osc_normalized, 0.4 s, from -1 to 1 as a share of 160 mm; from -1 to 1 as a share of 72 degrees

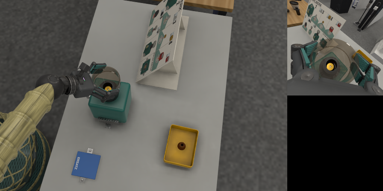R 758 97 270, 74 35 -57, 42 -91 -1, 103. Camera 868 -387 1275, 1 39 -92, 100 -3 0

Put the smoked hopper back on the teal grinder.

[0.000, 0.007, 0.000, 0.000, 0.000, 0.000, -1.00]
